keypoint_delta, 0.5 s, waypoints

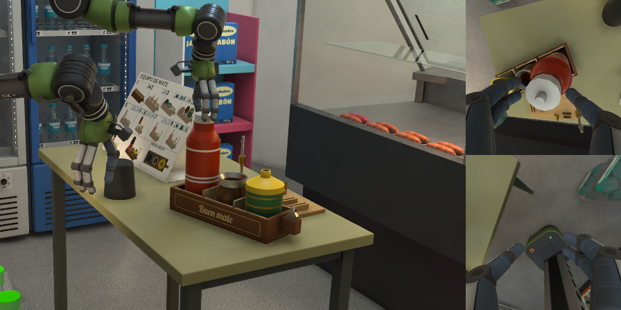R -258 474 1403, 0 100 0, -43 0 -90, 56, tips 0 -37 146, 12 36 147, -12 35 147. L -54 408 1771, 8 97 -21, -33 23 92, 64, tips 0 42 146, 12 -39 147, -12 -40 147. Base. Camera 666, 1 28 96, 100 -5 0

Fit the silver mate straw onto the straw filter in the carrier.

R500500500t500500500i500500501m500500500 L500456500498502504501500496t500500500i500500500m500500500 B500500500
